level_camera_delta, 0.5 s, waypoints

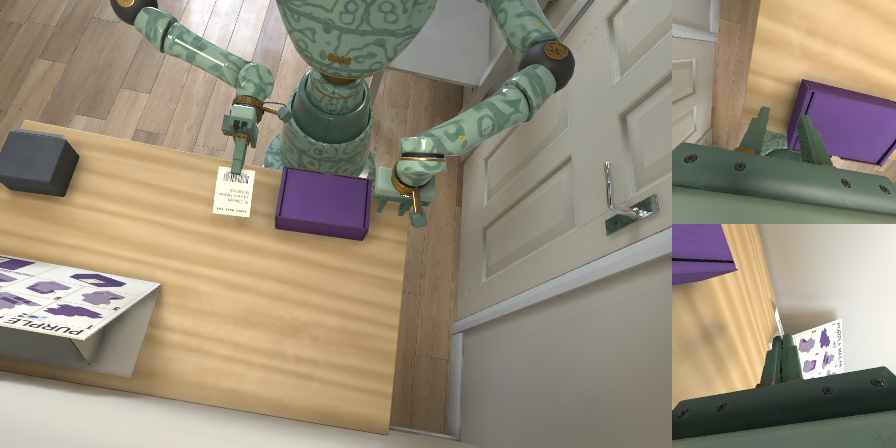R -108 817 451, -11 18 -98, -2 -98 -18, 0. L 219 808 377, -1 100 -1, -99 -1 10, 36. Base. Camera 948, 12 92 38, 99 -13 0

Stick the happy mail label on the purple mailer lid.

R648508516500500500499 L500500500500500500500 B500500500
